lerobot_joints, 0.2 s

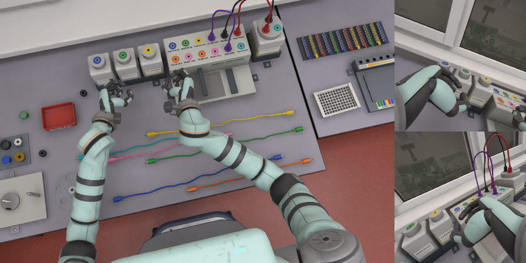R joints 35 12 -36 96 -5 -72 148, 597 -23 872, 66 60 -44, 66 -75 -3, 4, tips 15 27 91, 15 52 92, 6 37 62. L joints 25 13 -14 101 26 -51 93, 594 90 873, 43 -79 -44, -87 -49 3, 5, tips 14 -26 90, 15 -52 92, 5 -36 62. Torso joints 225. Base. Camera 188 -15 1801, 25 -6 -97, -22 -98 0
{"right_j1.pos": 34.7, "right_j2.pos": 11.9, "right_j3.pos": -36.1, "right_j4.pos": 96.3, "right_j5.pos": -5.5, "right_j6.pos": -71.8, "right_j7.pos": 147.9, "right_grip.pos": 6, "right_thumb_x.pos": 15.1, "right_thumb_y.pos": 27.1, "right_thumb_z.pos": 90.7, "right_index_x.pos": 15.0, "right_index_y.pos": 51.8, "right_index_z.pos": 91.6, "right_middle_x.pos": 5.6, "right_middle_y.pos": 36.5, "right_middle_z.pos": 61.9, "left_j1.pos": 24.6, "left_j2.pos": 13.2, "left_j3.pos": -13.8, "left_j4.pos": 101.1, "left_j5.pos": 26.2, "left_j6.pos": -50.9, "left_j7.pos": 93.2, "left_grip.pos": 7, "left_thumb_x.pos": 14.5, "left_thumb_y.pos": -26.4, "left_thumb_z.pos": 90.3, "left_index_x.pos": 14.8, "left_index_y.pos": -52.3, "left_index_z.pos": 91.6, "left_middle_x.pos": 5.1, "left_middle_y.pos": -36.3, "left_middle_z.pos": 62.4, "t1.pos": 224.9, "forward.pos": 0.0, "left.pos": 0.0, "turn_left.pos": 0.0}

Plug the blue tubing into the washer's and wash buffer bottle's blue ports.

{"right_j1.pos": 33.5, "right_j2.pos": 13.8, "right_j3.pos": -36.3, "right_j4.pos": 99.4, "right_j5.pos": -2.2, "right_j6.pos": -73.9, "right_j7.pos": 144.3, "right_grip.pos": 6, "right_thumb_x.pos": 15.0, "right_thumb_y.pos": 27.2, "right_thumb_z.pos": 90.7, "right_index_x.pos": 15.0, "right_index_y.pos": 51.6, "right_index_z.pos": 91.6, "right_middle_x.pos": 5.6, "right_middle_y.pos": 36.6, "right_middle_z.pos": 62.0, "left_j1.pos": 23.7, "left_j2.pos": 14.1, "left_j3.pos": -14.5, "left_j4.pos": 103.5, "left_j5.pos": 26.6, "left_j6.pos": -54.5, "left_j7.pos": 93.0, "left_grip.pos": 7, "left_thumb_x.pos": 14.5, "left_thumb_y.pos": -27.1, "left_thumb_z.pos": 91.0, "left_index_x.pos": 14.4, "left_index_y.pos": -52.1, "left_index_z.pos": 91.6, "left_middle_x.pos": 4.7, "left_middle_y.pos": -36.8, "left_middle_z.pos": 62.7, "t1.pos": 224.9, "forward.pos": -0.1, "left.pos": -0.2, "turn_left.pos": 0.0}
